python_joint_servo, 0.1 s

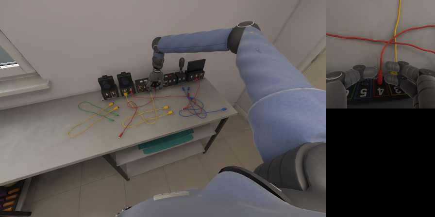R joints 92 34 -107 82 -67 5 50, 900 -217 46, 7 12 -99, 3 99 13, 15, tips 0 -19 159, 15 17 160, -15 19 161. Torso joints 768. Base. Head -19 49. Camera 133 -30 720, 62 -21 -76, -32 -95 0
arm.servo_j([1.603, 0.601, -1.867, 1.425, -1.162, 0.094, 0.875])
arm.gripper.move(0.015)
arm.move_thumb(0.000, -0.019, 0.159)
arm.move_index(0.015, 0.017, 0.160)
arm.move_middle(-0.015, 0.019, 0.161)
torso.move(0.768)
base.move(0.000, 0.000, 0.000)
head.move(-0.325, 0.851)

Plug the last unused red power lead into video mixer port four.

arm.servo_j([1.611, 0.588, -1.878, 1.430, -1.195, 0.093, 0.877])
arm.gripper.move(0.013)
arm.move_index(0.015, 0.018, 0.160)
arm.move_middle(-0.015, 0.017, 0.160)
